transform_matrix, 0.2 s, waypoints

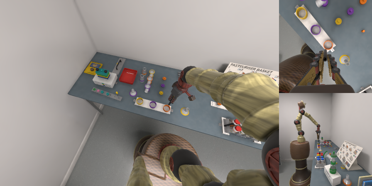R 393 82 237, 0 1 -100, 81 -58 -1, 11. Base. Camera 36 212 895, 45 14 -88, 30 -95 0
matrix: 0.580 0.815 0.002 0.393 0.815 -0.580 0.014 0.082 0.013 -0.007 -1.000 0.237; gripper: 0.011
base: 0.000 0.000 0.000

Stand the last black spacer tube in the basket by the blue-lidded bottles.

matrix: 0.594 0.805 -0.004 0.395 0.805 -0.594 0.003 0.023 0.000 -0.005 -1.000 0.237; gripper: 0.008
